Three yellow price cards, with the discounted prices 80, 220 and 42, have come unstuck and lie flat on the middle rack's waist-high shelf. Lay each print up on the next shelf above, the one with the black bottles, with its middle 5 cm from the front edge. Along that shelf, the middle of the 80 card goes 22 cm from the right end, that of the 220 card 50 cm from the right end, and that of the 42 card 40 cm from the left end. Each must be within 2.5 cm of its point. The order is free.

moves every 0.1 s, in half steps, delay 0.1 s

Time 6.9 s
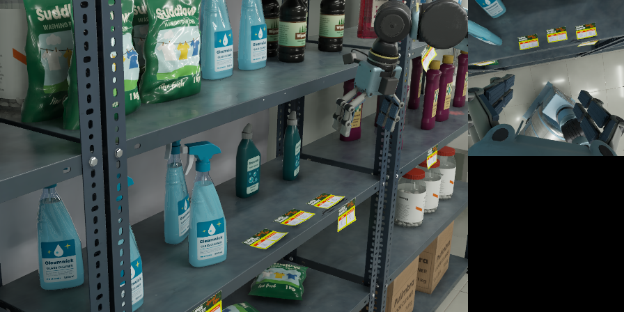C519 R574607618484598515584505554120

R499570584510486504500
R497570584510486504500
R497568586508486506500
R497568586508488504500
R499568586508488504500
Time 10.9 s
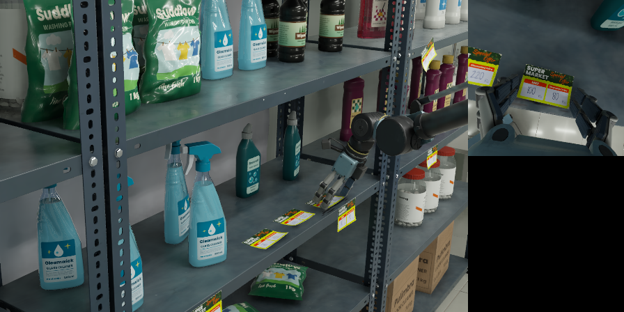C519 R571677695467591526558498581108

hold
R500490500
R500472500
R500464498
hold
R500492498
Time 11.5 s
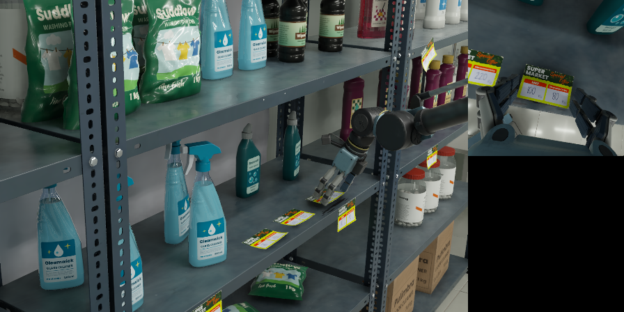C519 R571672696467591526558498581107

hold
hold
R504482498
R508462496
R516432494
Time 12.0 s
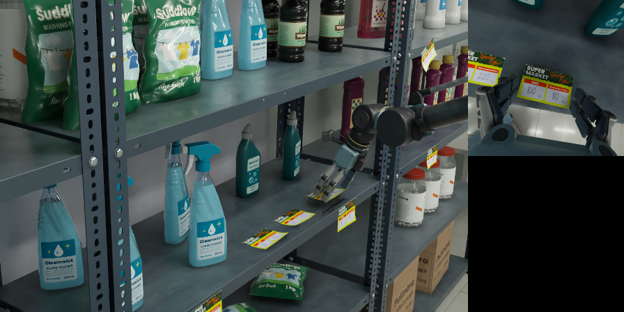C519 R571669696467591526558498581107

R524408494
R530392492500498500500
R532388492
R532388490500500502500
R534390490
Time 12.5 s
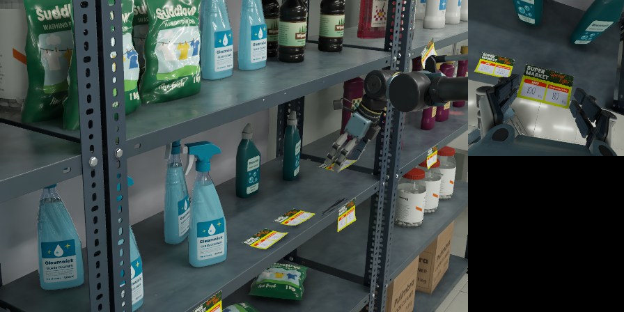C519 R579642694467591525558498582107

R538390488
R538390488
R540390488500500500500
R540392488
R540392488
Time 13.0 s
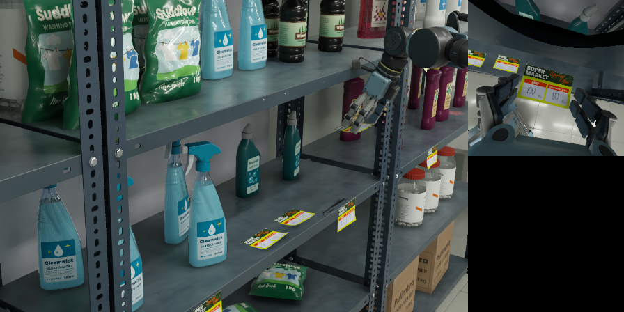C519 R589615691466591525558499582107

R540392488
R540390486
R540390486
R540390488
R538392490
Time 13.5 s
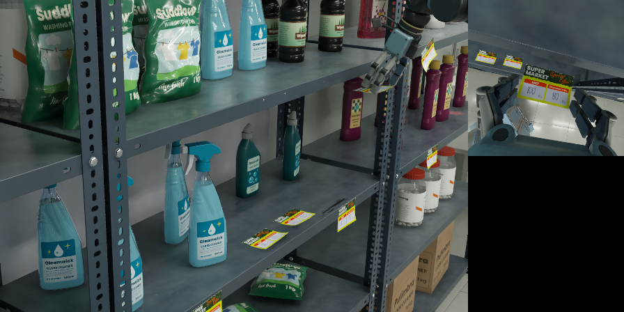C519 R600587688466591525558499582107

R526400500
R506412514
R472444540
R444478560
R426504570
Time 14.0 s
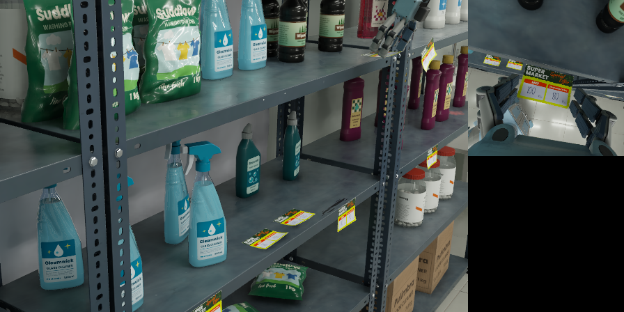C519 R598569695467591525558499582107

R424516566
R438518550
R458516534
R474516520
R480518514
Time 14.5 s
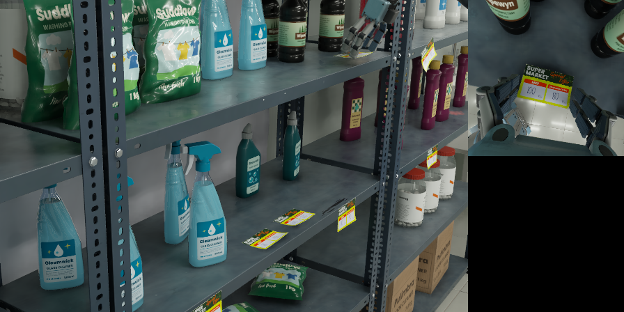C519 R584574708466591525558499582107

R484518508
R486516508
R492510504
hold
hold
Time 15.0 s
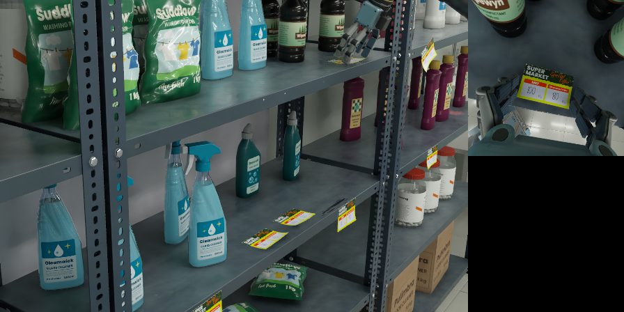C519 R582578710466591525558499582107

R500500496500500500512
hold
hold
hold
R500496498
hold
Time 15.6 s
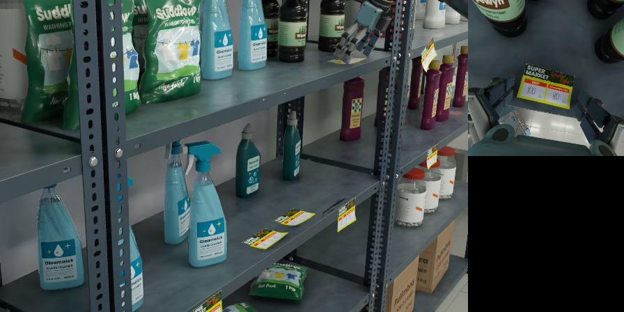C519 R582578710466591525558499582119

hold
hold
R514496488
R530492478
R554486458
R568486446
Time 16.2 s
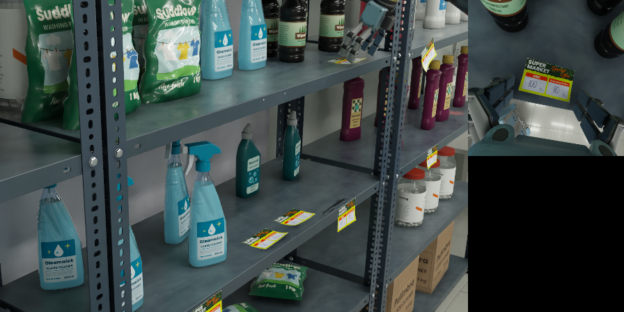C519 R587577706466591525558499582119

R564502434
R542528436500500500500
R506558442
R476580450
R456590456
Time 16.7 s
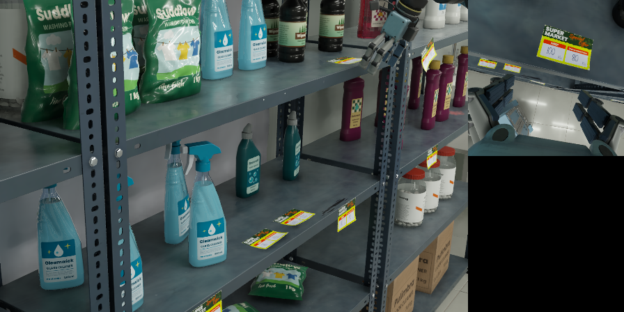C519 R594587691466590526558499582119

R452590458
R452590462
R452592460498498500500
R452592460
R452590460
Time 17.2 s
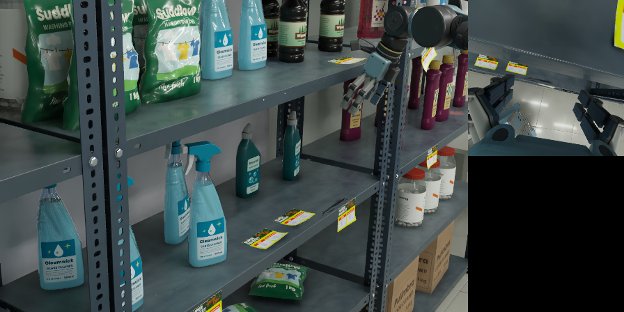C519 R581611682466591525557499582119

R452590460
R452590460
R452590460498500502500
R452590460
R452590462
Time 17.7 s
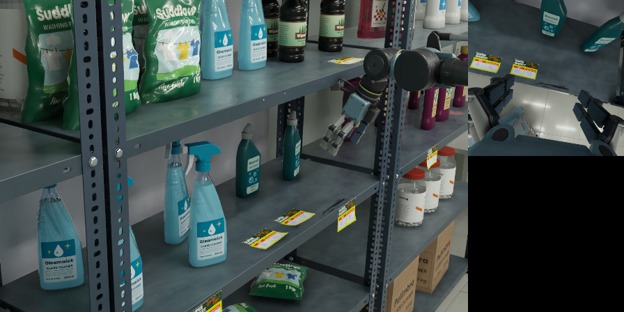C519 R568636672465590525558499582119

R450590464
R446590468
R444588472
R442584478
R444578482
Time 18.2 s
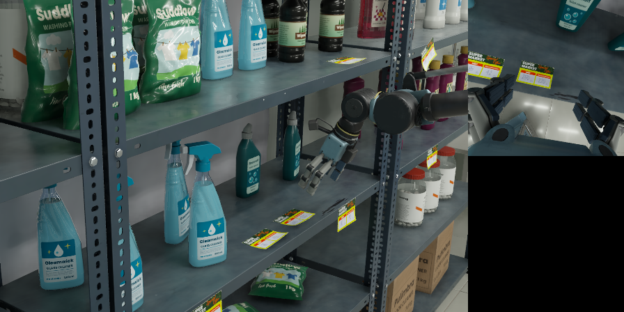C519 R554660665465590525558500582119

R454560488
R470538492
R486516494
hold
hold
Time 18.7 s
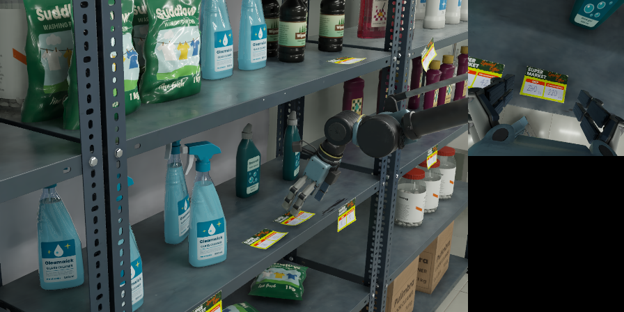C519 R547669664465591524557500582119

hold
hold
R494520502498500502500
R490540504496502502500
R492540502496502502500
R498524498
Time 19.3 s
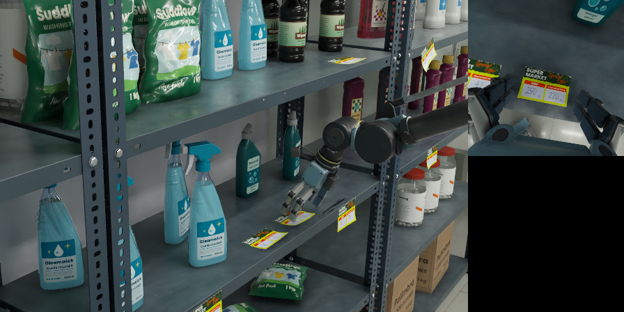C519 R546676665464591523558502581119

R500512498
hold
R500498496
R500496496500500500483
hold
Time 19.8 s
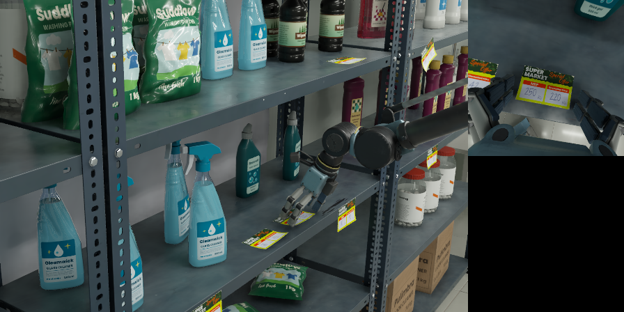C519 R546677664464591522558503581119

R500498498
hold
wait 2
R498498498
R498482498
R498464498
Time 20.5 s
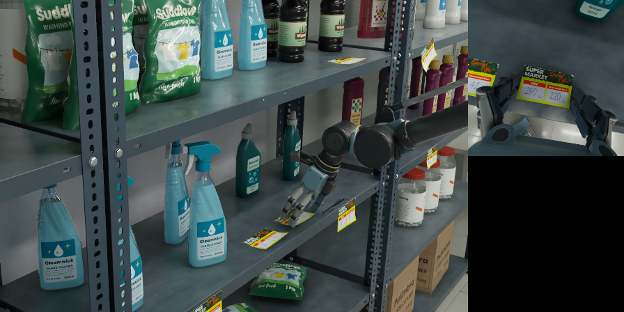C519 R545676665464591523558503581107

R500468498
R500486498
hold
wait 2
R506484492
R514466484
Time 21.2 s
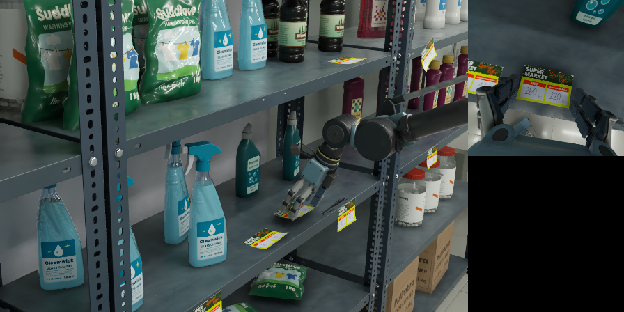C519 R546672665464591522558503581107

R526438474
R532416468502500500500
R538402464
R536398464
R534394466
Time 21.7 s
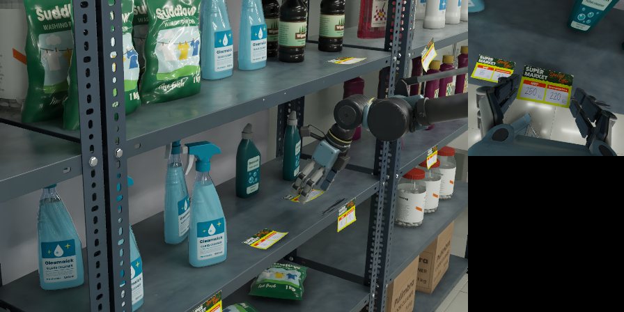C519 R553653658464591523558502581107

R530392466
R526390468500498500500
R524388470
R522388470
R522388470
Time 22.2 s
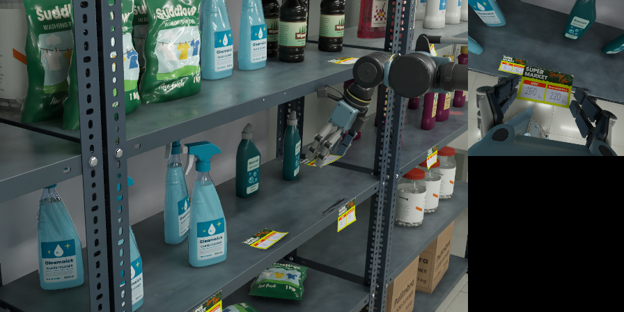C519 R561625650465591523557502582107

R520390472
R520390472502500500500
R520388472
R522388470
R522388472
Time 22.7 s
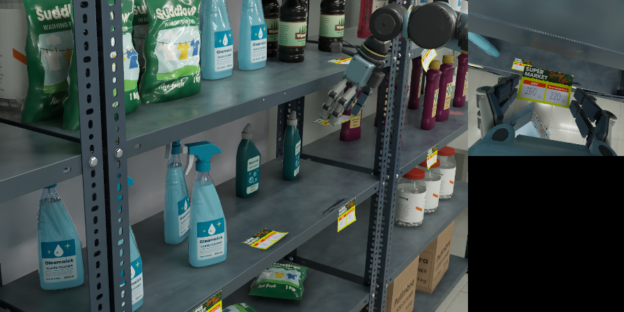C519 R566596643465591523557501582107

R518390472
R504396480
R484408492
R452440514
R424474534
